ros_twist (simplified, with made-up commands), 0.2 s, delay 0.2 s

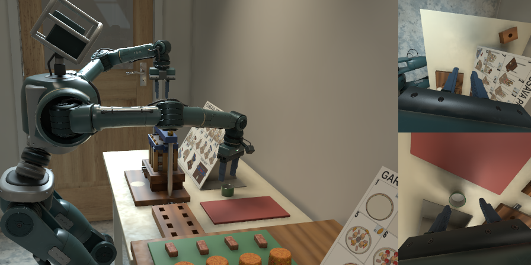R 601 -136 87, -8 9 -99, -77 -63 1, 66. L 440 323 301, 0 0 -100, 99 -10 0, 30. Base. Camera 89 -1615 658, 25 93 -26, 97 -25 3

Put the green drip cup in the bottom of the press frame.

right_twist: {linear: {x: 0.007, y: 0.008, z: -0.003}, angular: {x: 0.03, y: -0.01, z: -0.02}}
right_gripper: {position: 0.066}
left_twist: {linear: {x: 0.000, y: 0.000, z: 0.000}, angular: {x: 0.00, y: 0.00, z: 0.00}}
left_gripper: {position: 0.030}
cmd_vel: {linear: {x: 0.000, y: 0.000}, angular: {z: 0.00}}
